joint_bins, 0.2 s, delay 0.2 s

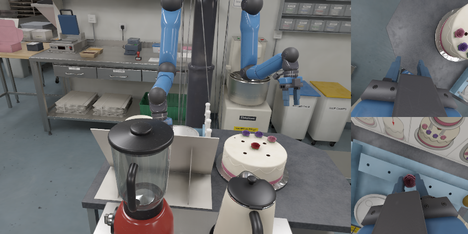R joints 10 18 76 9 -79 -31, 606 -272 59, 29 11 -95, 34 -94 0, 31. L joints 18 4 123 2 -106 -5, 477 341 211, 35 8 -93, 22 -98 0, 46. Torso joints 804. Base. Camera 1598 -309 696, -89 8 -44, 7 100 3

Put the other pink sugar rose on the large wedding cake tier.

128 128 137 128 119 129 55 128 128 128 128 128 128 126 128 128 128 128
